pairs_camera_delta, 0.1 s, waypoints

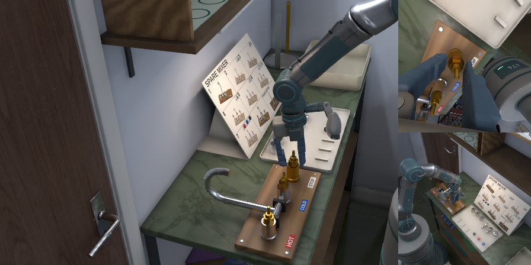R 293 82 1364, 22 83 51, 96 -10 -24, 38. Base. Camera 924, -8 -83 -55

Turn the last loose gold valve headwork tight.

position x=+0 y=-3 z=+5 rotation rx=-1.1 ry=-14.6 rz=-10.1 | base forward=+0 left=+0 turn_left=+0.0
